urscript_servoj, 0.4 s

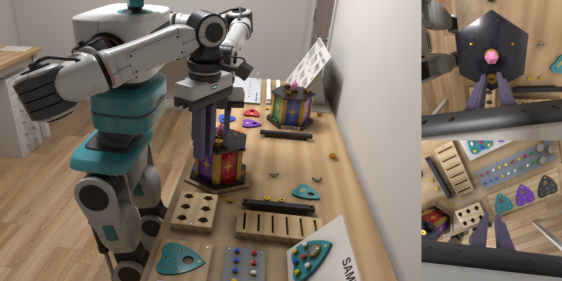R joints 125 81 -103 116 -75 107 -115, 349 -390 287, 0 0 -100, -48 -88 0, 16. L joints 97 -1 -97 96 -83 82 17, 344 -82 157, 0 0 -100, 98 18 0, 24. Torso joints 394. Base. Camera 471 -1092 683, -13 88 -46, 99 17 4
servoj([2.1799, 1.4130, -1.7942, 2.0271, -1.3168, 1.8661, -2.0016]) # right
rq_move(224) # right
servoj([1.6962, -0.0186, -1.6940, 1.6765, -1.4544, 1.4337, 0.2887]) # left
rq_move(207) # left
set_torso([0.394])
set_base([0.000, 0.000, 0.0000])

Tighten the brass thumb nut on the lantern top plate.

servoj([2.1797, 1.4122, -1.7942, 2.0275, -1.3165, 1.8660, -2.0005]) # right
servoj([1.6658, -0.0127, -1.6663, 1.6797, -1.4836, 1.4668, -0.6172]) # left
rq_move(227) # left
set_base([0.000, 0.000, -0.0001])
